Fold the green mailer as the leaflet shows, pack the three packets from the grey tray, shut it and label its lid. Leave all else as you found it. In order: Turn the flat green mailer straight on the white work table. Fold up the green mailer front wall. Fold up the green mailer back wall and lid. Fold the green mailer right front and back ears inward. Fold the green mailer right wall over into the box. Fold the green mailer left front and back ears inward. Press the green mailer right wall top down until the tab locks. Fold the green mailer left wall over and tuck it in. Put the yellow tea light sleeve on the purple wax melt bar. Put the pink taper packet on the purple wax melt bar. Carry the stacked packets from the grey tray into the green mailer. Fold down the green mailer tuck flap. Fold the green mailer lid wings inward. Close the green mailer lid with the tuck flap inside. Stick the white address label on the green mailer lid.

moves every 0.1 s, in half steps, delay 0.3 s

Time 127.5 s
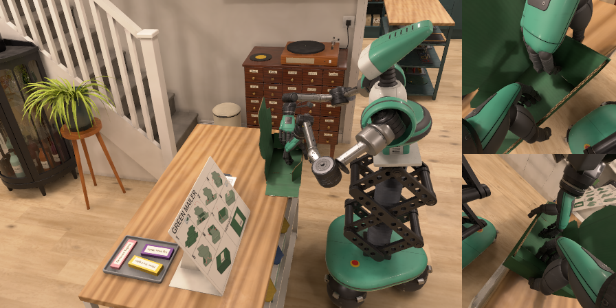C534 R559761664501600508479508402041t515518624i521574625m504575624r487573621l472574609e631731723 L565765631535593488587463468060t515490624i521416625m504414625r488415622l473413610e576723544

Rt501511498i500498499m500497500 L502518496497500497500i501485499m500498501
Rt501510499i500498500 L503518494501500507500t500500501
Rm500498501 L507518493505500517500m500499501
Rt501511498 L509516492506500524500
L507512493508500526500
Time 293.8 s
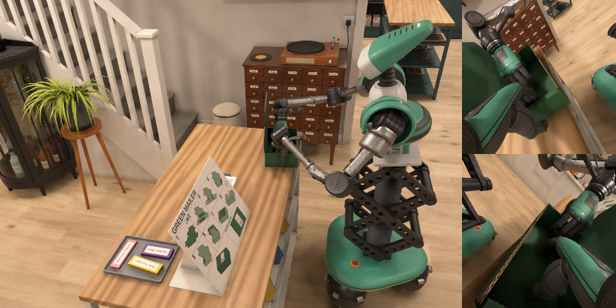C534 R550769664499600500491500400076t514502624i521591625m504593625r487592622l472592608e626730719 L546763627499600496487496401030t515476624i521431625m504431625r487430622l473428609e589738542

R506400500i501501500m500497500 Lt500496500i500505500m500504500r500505500l500505500
R511392506501500499500m500490499 L501500499500502500500t500496500i500505500m500504500r500505500l500505500
R518400519500508500500i500501500m500490499 Lt500496500i500505500m500504500r500505500l500505500
R523414533500520500500t500504500i500497500m500502499r500498500l500497501 Lt500496500i500505500m500504500r500506500l500505500
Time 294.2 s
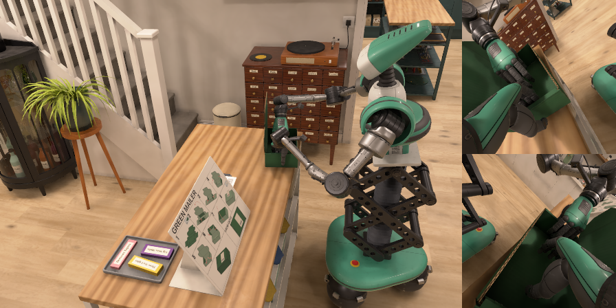C534 R551761664500600502491502400079t515502624i521590625m504603626r487592622l472592608e625728720 L546763626499600496487496401021t515471624i521435625m504435625r487435622l473433609e589738542

R528436545499530499500t500509500i500492500m500500499r500492500l500491501 Lt500496500i500505500m500504500r500506500l500505500
R531456553499538499500t500513500i500488500m500494500r500488500l500488501e553480549 L497500500t500496500i500505500m500504500r500506500l500505500
R532470558499540499500t500512500i500488500m500488500r500488500l500490500 L483500494t500501500i500505500m500504500r500501500l500505500
R532472558497540500500t500504500i500495500m500488500r500494500l500498499 L464498487500504500500i500500499m500504501l500505500
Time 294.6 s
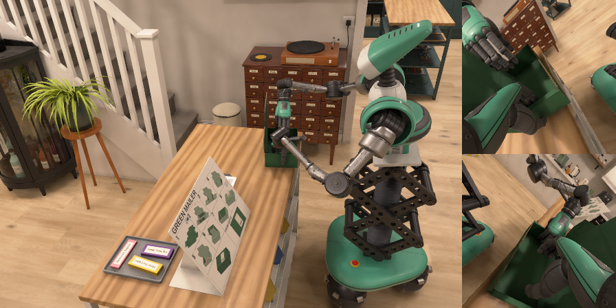C534 R554742669500600502482502402073t515505624i521589625m504596625r487591622l473590609e625722724 L546763626499600496486496401011t515466624i521441625m504440625r487442622l473440609e589738542

R530472556497540500500t500502500i500495500m500488500r500495500l500498500 L440496479500506500500i500499499m500505500
R528472556499540499500t500502500i500497500m500489500 L423496476500508500500t500499500m500505500l500500499
R526474555499540499500t500503500m500495500 L409496470501510501500t501485496i499507498m501502498r501503499l500501500
R525478550500540500500t500501500i500498500m499500500 L402498468501512501500t503471489i499515495m501505496r501504498l500501500
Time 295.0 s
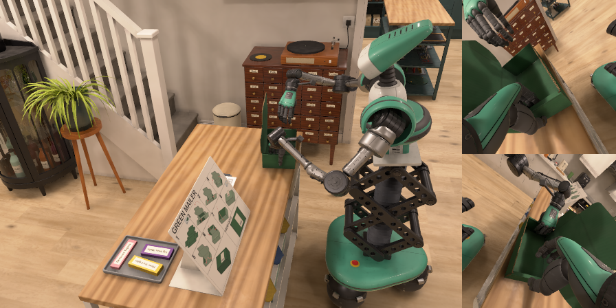C534 R561735680500600501456500410049t515516624i521577626m504583625r487578622l473579609e637719734 L541763625499600496485496401009t515468625i521444625m504445626r487444622l472446609e588737543

R522482545500542500500t500508499i500495499m500499500 L404500467500510500500t504463482i499519492m501509494r501505498
R518486537500542500500t500501500i500499500m500499500 L413500474500508500500t504466483m501510495l501503499
R516488535499540499500t500506500i500498500m500497500 L431502479499508501500i500520491m501511494
R514490533499540499500t500497500i500503500m500499500 L450502484500506503500t503474489i503517493m500508496r500502499l500501500
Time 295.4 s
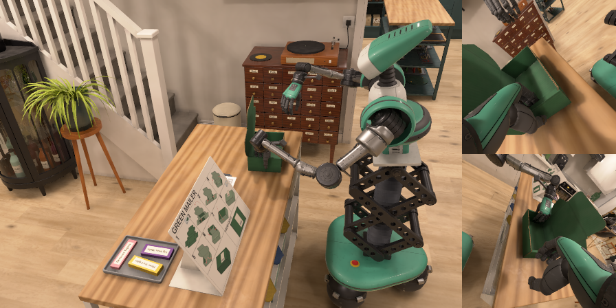C534 R566730691500600500432500427041t515518624i521573625m504577625r487576622l473577610e650714741 L522763619499600497478497403004t516465624i521446625m504445625r488446621l472447609e581731548

R514490533501540499500t500497500 L474502489t500491497i501506498m500502499r500499500l499499500
R513490532501540499500 L490500495t499501500i499500500m500499500r500498500l499498501
R513492532501540499500 Lt500501500i500499500m500498500r500498500l500497500
R513492532500540500500 Lt500501500i499498500m500498500r500497500l500497500
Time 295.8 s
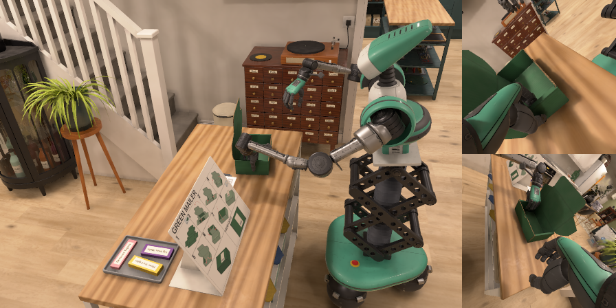C534 R569727698500600499414500449037t515522624i521573625m504574625r487576622l473577610e660708744 L510763615499600497473497404004t515464624i517445625m504446625r488447621l473449609e574724557

R513492532500540500500 Lt500501500i499498500m500497500r500497500l500496500
R513492532500542500500 L500494500t500505499i500494499m500493500r500492500l500493500
R512492530500542500500 L504460499t500511500i501489500m500492500r500487501l500486500
R512490530501540499500 L510420496t500509500i501489500m500491500r500490501
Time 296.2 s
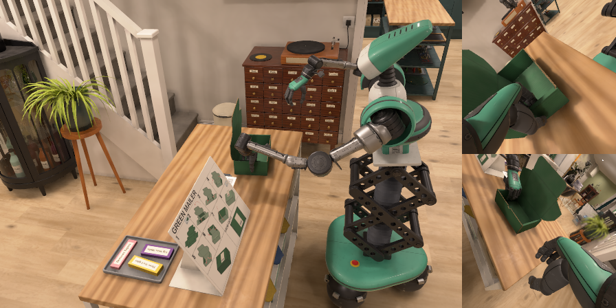C534 R572726705500600500403500475040t515519624i521574625m504574625r487576622l473577610e668702746 L509763615499600497473497404009t515467624i517443625m504443625r488444621l473445609e573723557

R513490532501540499500 L516400491500494500500i503492500m500492500r500493500l500490500
R513492529500538500500 L520404484500486500500i502497500l500494500
R509496519500526500500 L524426475501474499500i503499500
L525450468501466499500t500502500i502498500m500497500r500497500l500497500
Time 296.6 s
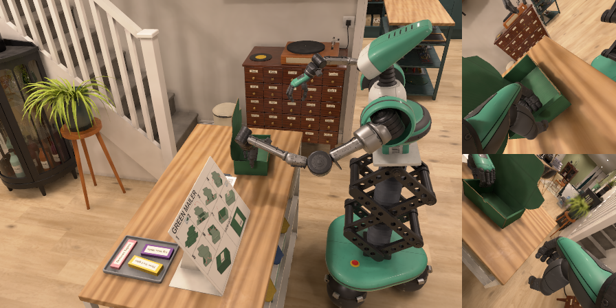C534 R574724711500600500400500504040t515519624i521574625m504574625r487576622l473577610e673696747 L510753614498600497473496404029t514476624i518432625m504433625r488432622l473432609e573721556

L524468464501460499500t500507500i501492500m500492500r500492500l500492500
L523472463501460499500t500512500i500488500m500488500r500488500l500489500
L523474463503460500500l500491500
L522474465503460500500
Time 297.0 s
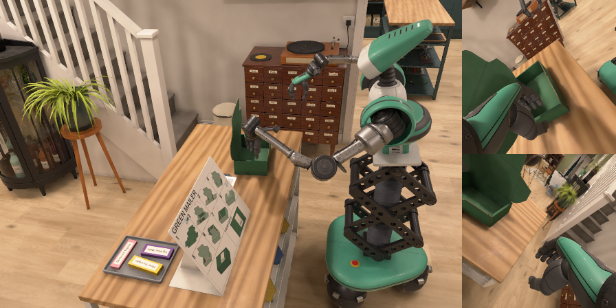C534 R576723714500600499402500519040t515519624i521574625m504574625r487576622l473577610e675693747 L515739609499600497492497400035t514478624i521429625m504428625r488428621l473426609e575721548

L522474465501460499500
L522474465501460499500
L524476467501460499500
L525478468500460500500
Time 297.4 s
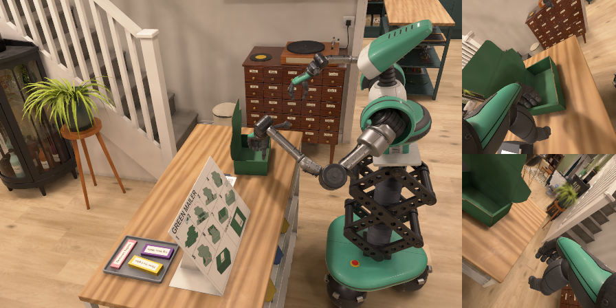C534 R576723714500600500402500519040t515519624i521574625m504574625r487576622l473577610e675693747 L520734602499600499520499402057t514489624i521418625m504417625r488417621l473415609e581724536

L526480473500460500500
L528482477500460500500
L529484478501460499500
L530486480500460500500
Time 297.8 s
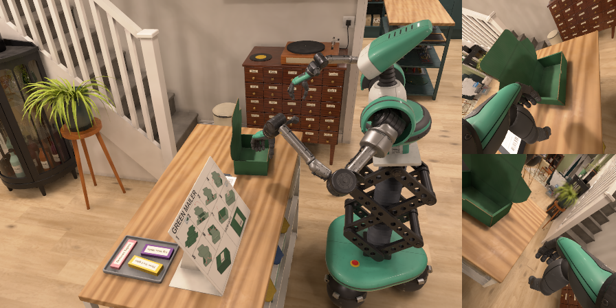C534 R576723714500600500402500519040t515519624i521574625m504574625r487576622l473577610e675693747 L524729595499600499547500412057t514489624i521418625m504417625r488417621l473415609e587724527

L530488483500460500500
L532488484500460500500
L532488484500460500500
L532486484499460499500
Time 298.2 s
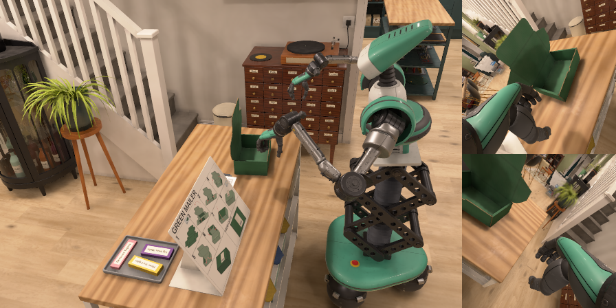C534 R576723714500600500402500519040t515519624i521574625m504574625r487576622l473577610e675693747 L530726591499600500567500426057t514489624i521418625m504417625r488417621l473415609e593723520

L532486484499460499500
L530488486500462500500
L520494489500476500500
hold
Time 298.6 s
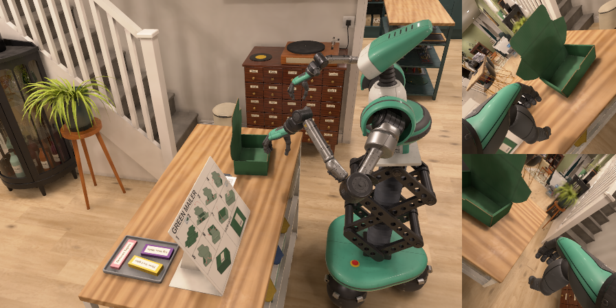C534 R576723714500600500402500519040t515519624i521574625m504574625r487576622l473577610e675693747 L537723588499600500587501451057t514489624i521418625m504417625r488417621l473415609e596722516

hold
hold
hold
L501498501
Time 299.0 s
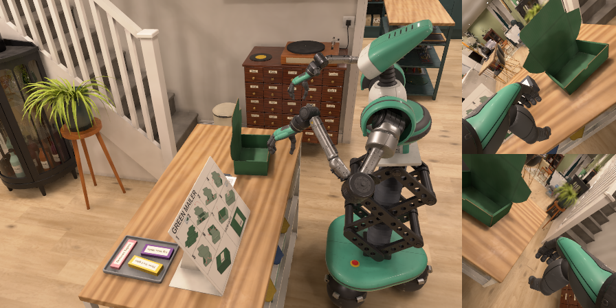C534 R576723714500600500402500519040t515519624i521574625m504574625r487576622l473577610e675693747 L540722586499600500593501464057t514489624i521418625m504417625r488417621l473415609e598721515

L504496502
hold
hold
L500498500
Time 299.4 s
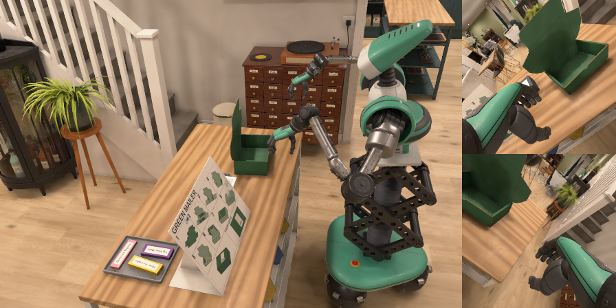C534 R576723714500600500402500519040t515519624i521574625m504574625r487576622l473577610e675693747 L540722586499600500593501464057t514489624i521418625m504417625r488417621l473415609e597721515

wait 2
R483504488500484500500 L493504507500512500500t501494500i500505500m500504500r500504500l500504500
R467508476501468499500 L484510512499526499500t501493500m500505500r500505500l500505500
R456512467501460499500 L477514516499534499500i500505500m500505500r500505500l500505500
R456512467501458499500 L477512516499536499500t500496500i500504500m500505500r500505500l500505500
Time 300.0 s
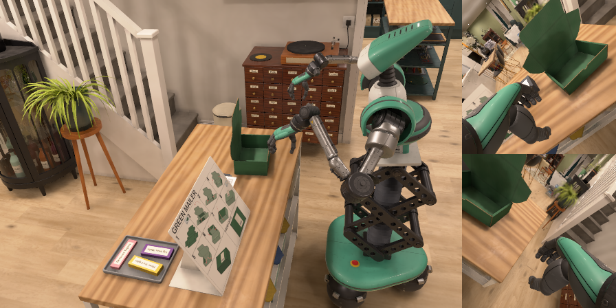C534 R576723714500600500402500518040t515519624i521574625m504574625r487576622l473577610e675693747 L540722586499600500593501463057t514489624i521418625m504417625r488417621l473415609e597721515

R459512467501458499500 L480510516499536499500i500501500m500501500
R459510467500460500500 L482510516499536499500t500488498i500506499m500502499
R459510467500460500500 L480512516500534500500t500499500i500500501m500501500
R457512469501460499500 L480512516500534500500t500492499i500505500m500504500
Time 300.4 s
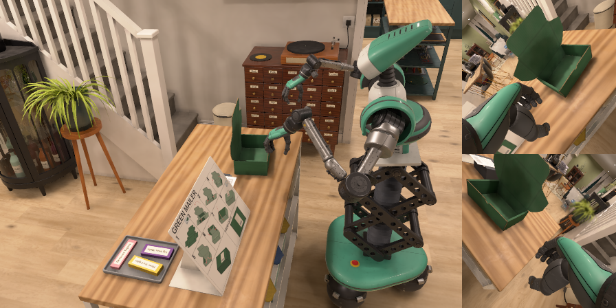C534 R567726708501600501400502490040t515519624i521574625m504574625r487576622l473577610e664704746 L536724589500600498582499443043t515482624i521424625m504424625r488424621l473422609e596722517

R457512469501460499500 L478512518500534500500t500505501i500499501m500501501
R459512467500460500500 L480510516499534499500i500499500
R460510469500460500500 L480510516499534499500
R459510470500460500500 L480510516497534500500
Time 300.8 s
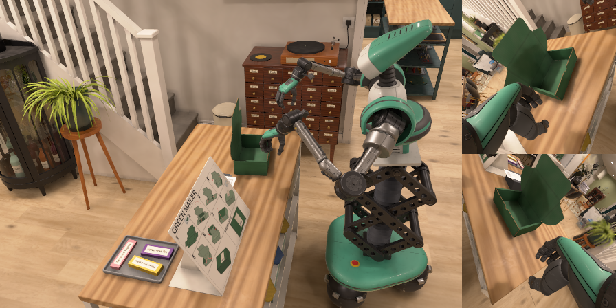C534 R559728701502600502407503463040t515519624i521574625m504574625r487576622l473577610e652712742 L532727593500600497565498424033t515475623i521428625m504427625r488425621l473423609e593723520

R457510469501460499500 L480512516499536501500
R457512469503460500500 L478512515500536500500
R459512467501460501500 L480512516499534499500
R459512467500460500500 L481512515499534499500
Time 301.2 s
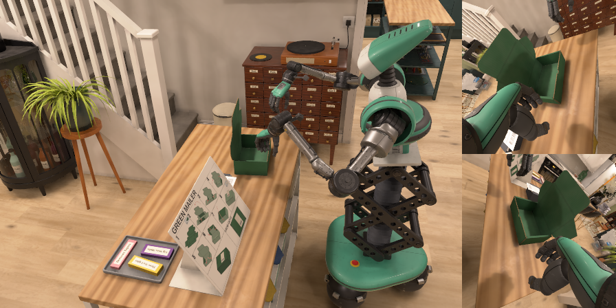C534 R550730695503600503421504438040t515519624i521574625m504574625r487576622l473577610e640715737 L528729596500600496545496411040t515480624i521426625m504426625r488425621l473423609e588723525

R459510467500460500500 L481510515499534499500
R459510467501460499500 L480512516499534499500
R457510469501460499500 L478512518499534501500
R457512469501460499500 L478514518499534501500
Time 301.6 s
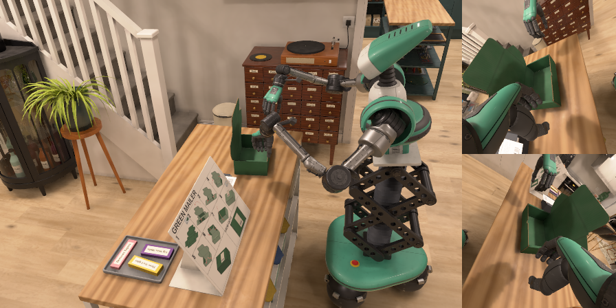C534 R541733689502600504442505419040t515519624i521574625m504574625r487576622l473577610e627716730 L524732599500600495522495403040t515480624i521426625m504426625r488425621l473423609e583723531

R454518469501460501500 L474520519499534499500
R452528469501462501500 L470530520499534499500
R444550475500474500500 L464550523497524500500
R445564482501486499500 L461560523499512501500
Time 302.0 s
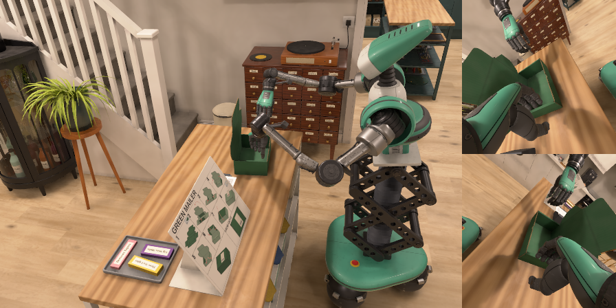C534 R533735682502600506467506406040t515519624i521574625m504574625r487576622l473577610e615713720 L519734603499600494498494400040t515480624i521426625m504426625r488425621l473423609e578721539

R465550492 L473544515
R486520497501498501500 L488516505
hold
hold
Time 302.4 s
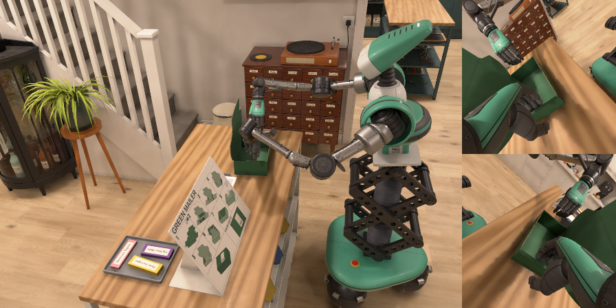C534 R523744678502600506483506402040t515519624i521574625m504574625r487576622l473577610e604708706 L513743607499600493483492402040t515480624i521426625m504426625r488425621l473423609e574719548

hold
R510510502 L500510500
R520518504 L501520499
R518522502 L503520500
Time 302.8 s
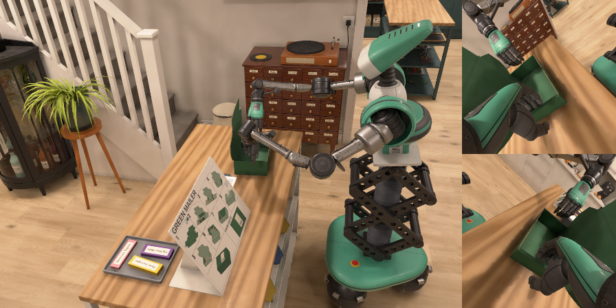C534 R522747677502600507484507402040t515519624i521574625m504574625r487576622l473577610e603708704 L511745607498600493483493402040t515480624i521426625m504426625r488425621l473423609e573720549

R507516502 L503512500
R503522500 L500510500
R501528501m500502501 L500510500
R501534501i501501501
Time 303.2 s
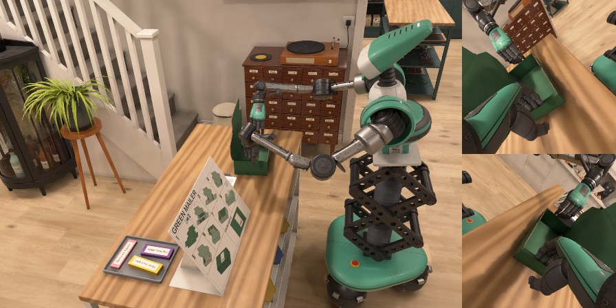C534 R524749678501600506484506402039t515519624i521574625m504573624r487576622l473577610e605711707 L511748607498600493483493402040t515480624i521426625m504426625r488425621l473423609e574721549

R501538504503500497500m500504502 L497510500
R501540504i501503502m500505503 L497510500m500499500
R503542506m500506503
Ri501505502m500507504
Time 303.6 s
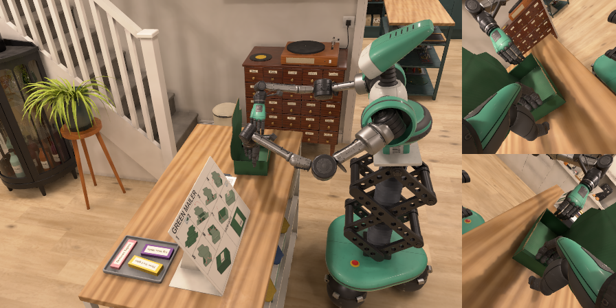C534 R524749677500600505484505401037t515519624i521572624m504571623r487576622l473577610e605712706 L512749607498600494484493402039t515480624i520426625m504426625r488425621l473423609e574721549

Ri501506502m500509504 Li501499501m500499500
Ri501507502m500510504
Rm500511504
Ri501508502m500511505
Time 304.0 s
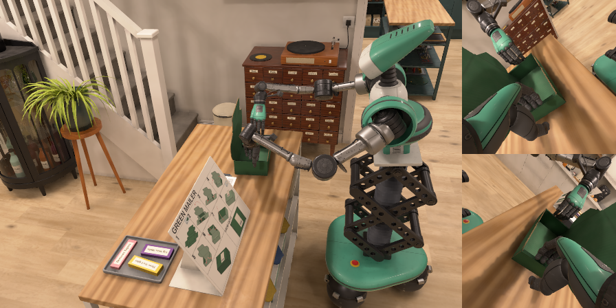C534 R524750677499600504484503401036t515519624i521571624m504570623r487576622l473577610e606712707 L512749607498600494484494402040t515481624i521426625m504426625r488425621l473423609e574721549

Ri501508502m500512505 Li501498500
Ri501509502m500513505
R501530504m500513505 L496506498i501497500
R501510504m500513505e498492504 L497496500
R500492503i501508501m500513505 L497486500m500501500
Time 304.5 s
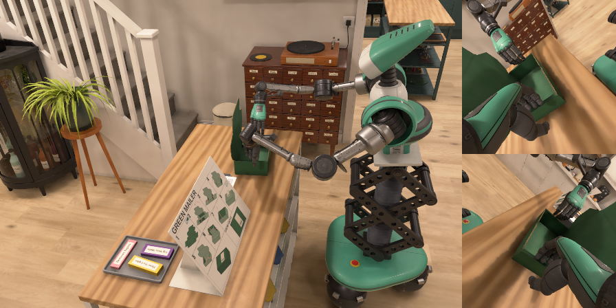C534 R524749677499600503484503401038t515519624i521572625m504571624r487576622l473577610e606712707 L512749607498600494484494402040t515481624i521427625m504425625r488425621l473423609e574721549

R501478501i500503500 L497472500i500499501
R501476499i500496499 L499470499i499501500
R501482499i499494499m500495498
Rm500490496
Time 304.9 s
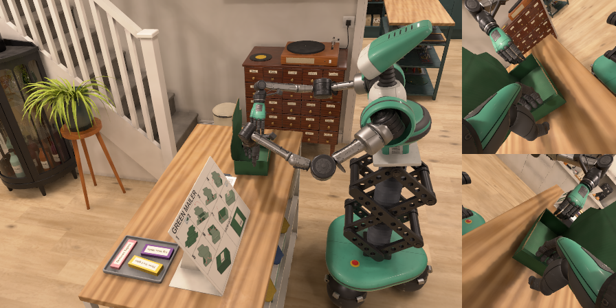C534 R524748678501600505484505402046t515519624i522581627m504580628r487576622l473577610e606711708 L511747607498600493483493402041t515481624i522424625m504426625r488425621l473423609e574721549

hold
hold
Rm500498500
R504494502m500499500 L504496499t500503500i500497500m500497500r500497500l499497500
